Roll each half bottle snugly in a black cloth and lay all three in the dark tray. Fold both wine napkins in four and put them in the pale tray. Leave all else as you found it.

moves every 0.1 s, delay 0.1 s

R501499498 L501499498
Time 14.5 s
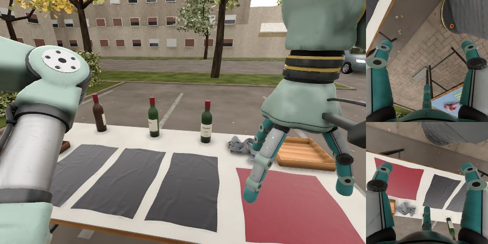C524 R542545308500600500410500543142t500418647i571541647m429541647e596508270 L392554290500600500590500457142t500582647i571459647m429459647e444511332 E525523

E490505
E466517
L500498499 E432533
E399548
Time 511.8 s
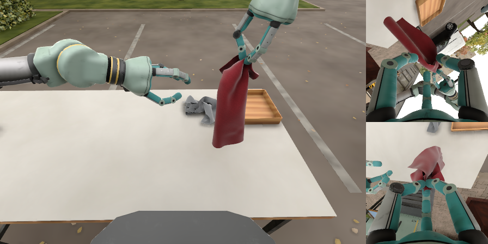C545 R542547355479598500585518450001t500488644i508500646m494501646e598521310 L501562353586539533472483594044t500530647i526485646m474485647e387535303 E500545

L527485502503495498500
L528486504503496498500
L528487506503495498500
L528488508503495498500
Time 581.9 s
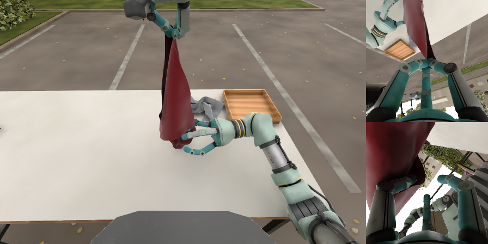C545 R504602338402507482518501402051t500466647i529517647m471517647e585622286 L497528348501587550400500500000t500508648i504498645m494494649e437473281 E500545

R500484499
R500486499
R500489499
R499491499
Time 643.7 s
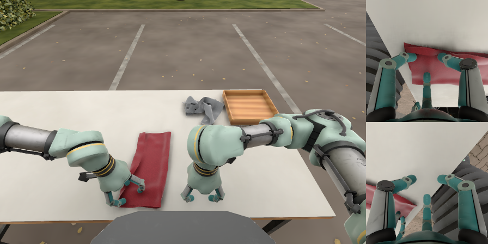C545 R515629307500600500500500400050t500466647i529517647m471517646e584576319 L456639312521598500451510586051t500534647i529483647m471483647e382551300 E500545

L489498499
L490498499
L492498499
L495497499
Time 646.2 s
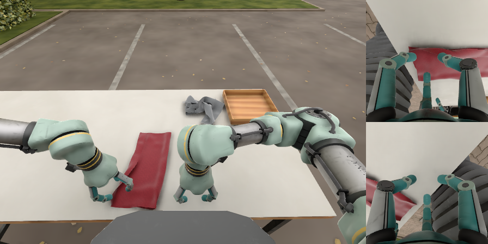C545 R508629306500600500508500400050t500466647i529517647m471517646e576575321 L450631311517599499469507595051t500534647i529483647m471483647e378544295 E500545

R484499497500495500500 L499497496502515503500
R484499497500495500500 L499498496502515503500
R484499497500495500500 L499498496502515503500
R484499497500494500500e483506501 L499498496502515503500
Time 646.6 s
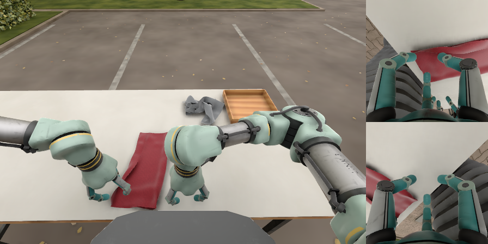C545 R502629305500600500514500401050t500466647i529517647m471517646e570575323 L449630310513599498488503599051t500534647i529483647m471483647e380542297 E500545

R484499497500495500500 L500498496502515503500e503501504
R484500497500495501500 L500498496502515503500e502506503
R484500497501495501500 L500499495502515503500
R484500497501495500500 L500499495502515503500
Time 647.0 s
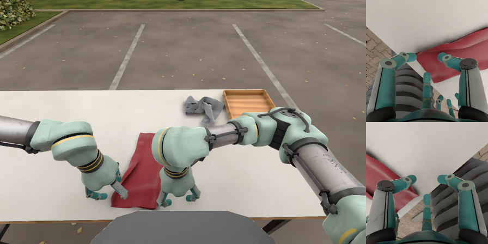C545 R496629305500600500521500402050t500466647i529517647m471517646e563577323 L448631309509600499507501600051t500534647i529483647m471483647e381543298 E500545

R484500497500494500500 L500499495501515503500
R484500497500494500500 L500499496501515503500
R484501496500494501500 L500499495501515503500e503500504
R483501496500494500500 L500500495501516502500e502506502
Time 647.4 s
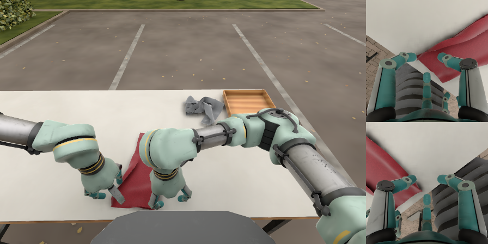C545 R490630304500600500528500404050t500466647i529517647m471517646e557578323 L448631307505600499526500597051t500534647i529483647m471483647e382541299 E500545

R483502496500494500500 L500501494501516502500
R483502497500494500500 L500502494501515502500
R484503497501494501500 L501502494501515503500
R486504497501494501500 L501503495501515503500
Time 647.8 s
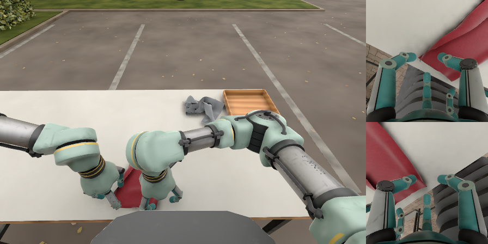C545 R483631303500600500535500406050t500466647i529517647m471517646e550579322 L448632306502600499544500590051t500534647i529483647m471483647e384542301 E500545

R489506498500495500500 L501504496501514502500e506504505
R491507498500495500500 L501505497501513502500e501509503
R493508499 L501507498e499511502
R496509499 L501509499
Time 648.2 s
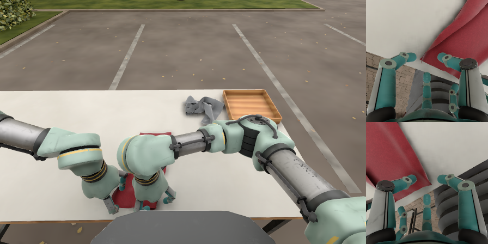C545 R479634303500600500541500409050t500466647i529517647m471517646e546583321 L448634305500600500558500581051t500534647i529483647m471483647e385545302 E500545

R498509499 L501509499500501500500
R500507499e500513495 L501508499
R500504499e500510496
hold
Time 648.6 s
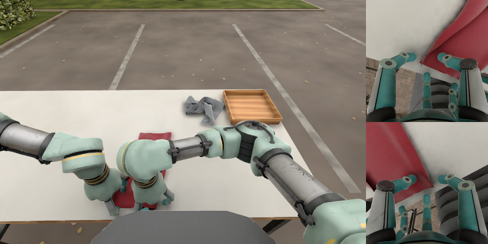C545 R479637303500600500541500409050t500466647i529517647m471517646e546587319 L448637305500600500559500581051t500534647i529483647m471483647e385547303 E500545

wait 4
R502499499 L502498499
hold
hold
hold
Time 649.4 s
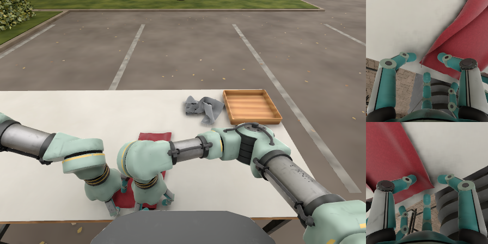C545 R479637303500600500541500409050t500466647i529517647m471517646e546587319 L448637305500600500559500581051t500534647i529483647m471483647e385547303 E500545

R501501499 L501501499
R501503499 L501504499
R501505499 L501506499
R501504499 L501505499
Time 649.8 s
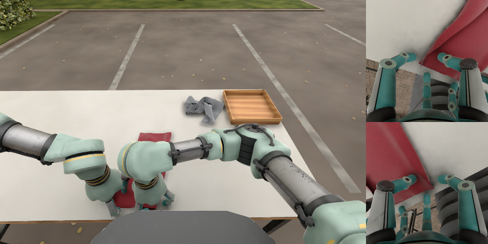C545 R479638303500600500541500409050t500466647i529517647m471517646e546588319 L448639305500600500559500581051t500534647i529483647m471483647e386548303 E500545

R501503499 L501503499
hold
hold
hold
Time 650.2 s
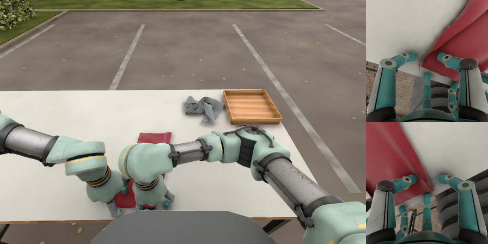C545 R479640303500600500541500409050t500466647i529517647m471517646e546589318 L448640305500600500559500581051t500534647i529483647m471483647e386549303 E500545

hold
R501500499 L501500499
R501501499
R501502499 L501501499
R501502499
Lt500501500
Lt500501500i499501500
Rt500504499i495497499m505497499 Lt500496499i494503498m505503498
R500501500t500508498i490494497m510494497 L501501500t500492498i489506497m510506497
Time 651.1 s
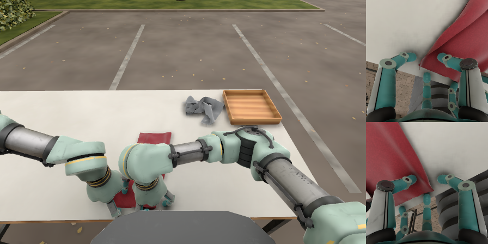C545 R479640303500600501541501409050t500467646i529517646m472516646e546589319 L448640305500600500559500581050t500533646i528484647m471483646e386549304 E500545

R500501501t500512496i484491494m515491494 L502501501t500488496i484509494m515509494
R500501501t500510497i488493496m511493496 L502501501t500490497i489507496m512507496
R500500501t500512497i488493496m512493496 L502500501t500502502i504498503m497498503
R500499501t500509498i492495497m509495497 L503499501t500503502i503498503m496498503
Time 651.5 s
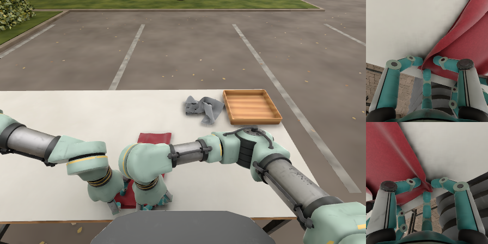C545 R478640304500600500541500409019t500479643i514508641m486508641e547590318 L448640306500600500559500581024t500523643i516491643m484491643e386549304 E500545

R500500501t500508499i493496498m508496498 L503500501t500498501i496502500m503502500
R500501501t500506499i494497499m506496498 Lt500491497i485509493m514508494
R500501502 L502501501t500490497i485509493m514508494
R500501502t500505499i495497499m506496498 L502501501t500491497m511506495
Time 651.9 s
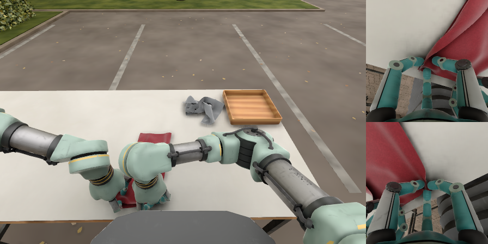C545 R478641305500600500541500409008t500486642i508505641m490506641e546590318 L449641307500600500559500581008t500517642i508496640m491495641e387550305 E500545

R499501502 L502500501t500494499i494503498
Rt500505499i495497498m507495497 L502500501t500495499i494502498m506503498
R500501501t500506498i493496496m509494495 L502500501i494503498m507503498
R500501502i492495496 L502501501t500496499i493503497m508503497
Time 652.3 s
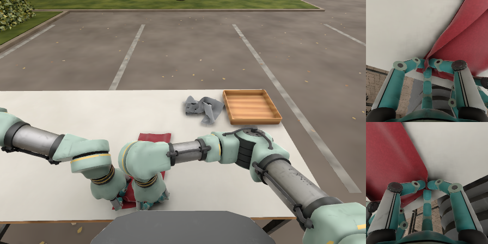C545 R477641305499600500541500409007t500488642i508505642m490507643e546590318 L450641307500600500559500581003t500512641i507497641m492497641e387550305 E500545

Rt500506498m510493495 L502501501i492503497
R500502502 L502501502t500496499m508503496
R500501502i492495496 L502501502m509504496
R500501502t500506498i492495495m511493494 L503501502i491504496
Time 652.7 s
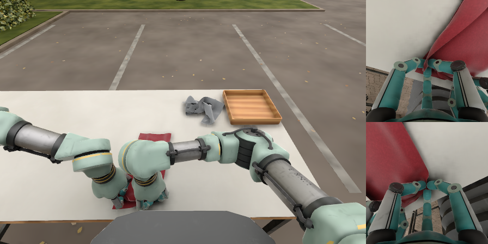C545 R477641307499600500541500409005t500489642i508504642m490507643e546590318 L450641308500600500559500581002t500510641i507497642m492496642e388550306 E500545

R499502502 Lt500496499i491505495
R499502502i491495495 L503501502
R500501503t500506498 Li490505495m510505495
R500501502m511492494 L502501502t500496499
